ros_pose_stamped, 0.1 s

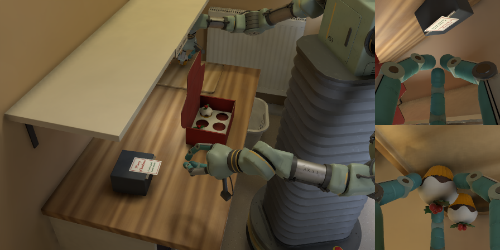R 546 -529 47, 11 -35 -93, 98 20 5, 46, tips 0 -30 146, 26 15 146, -28 16 146. L 634 289 164, 66 -56 -50, 65 76 0, 8, tips 0 12 147, 10 -6 147, -10 -5 147. Base. Camera 746 988 886, -11 -76 -64, -99 14 1
right_pose: {position: {x: 0.5456, y: -0.5286, z: 0.0470}, orientation: {x: 0.626, y: 0.757, z: -0.099, w: 0.157}}
right_gripper: {position: 0.0455}
right_thumb: {thumb_x: 0.0000, thumb_y: -0.0305, thumb_z: 0.1461}
right_index: {index_x: 0.0259, index_y: 0.0151, index_z: 0.1462}
right_middle: {middle_x: -0.0275, middle_y: 0.0161, middle_z: 0.1462}
left_pose: {position: {x: 0.6342, y: 0.2889, z: 0.1644}, orientation: {x: 0.301, y: 0.812, z: -0.172, w: 0.470}}
left_gripper: {position: 0.0077}
left_thumb: {thumb_x: 0.0000, thumb_y: 0.0123, thumb_z: 0.1471}
left_index: {index_x: 0.0099, index_y: -0.0057, index_z: 0.1466}
left_middle: {middle_x: -0.0104, middle_y: -0.0054, middle_z: 0.1465}
base: {forward: 0.0000, left: 0.0000, turn_left: 0.000}

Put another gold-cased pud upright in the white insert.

right_pose: {position: {x: 0.5066, y: -0.5117, z: 0.0562}, orientation: {x: 0.587, y: 0.770, z: -0.124, w: 0.217}}
right_gripper: {position: 0.0306}
right_thumb: {thumb_x: 0.0000, thumb_y: -0.0258, thumb_z: 0.1446}
right_index: {index_x: 0.0195, index_y: 0.0114, index_z: 0.1444}
right_middle: {middle_x: -0.0212, middle_y: 0.0126, middle_z: 0.1444}
left_pose: {position: {x: 0.6339, y: 0.2892, z: 0.1645}, orientation: {x: 0.301, y: 0.812, z: -0.172, w: 0.470}}
left_gripper: {position: 0.0081}
left_thumb: {thumb_x: 0.0000, thumb_y: 0.0121, thumb_z: 0.1472}
left_index: {index_x: 0.0100, index_y: -0.0062, index_z: 0.1467}
left_middle: {middle_x: -0.0108, middle_y: -0.0056, middle_z: 0.1467}
base: {forward: 0.0000, left: -0.0001, turn_left: 0.000}
